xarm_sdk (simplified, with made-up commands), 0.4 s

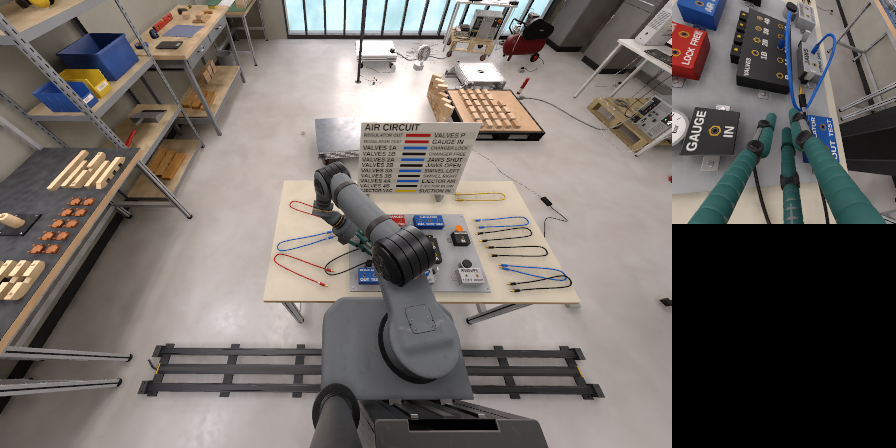R 453 12 78, -25 -70 -67, -53 -48 70, 24. Base. Head 0 57. Camera 10 168 971, 54 0 -84, 0 -100 0
arm.set_servo_cartesian([452.9, 12.0, 77.6, 134.0, -14.5, -33.5])
arm.set_gripper_position(161)
base.move(0.0, 0.0, 0.0)
head.move(-0.1, 57.2)

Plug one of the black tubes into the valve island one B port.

arm.set_servo_cartesian([456.4, 11.2, 46.7, 134.3, -14.7, -33.4])
base.move(0.0, 0.1, 0.0)
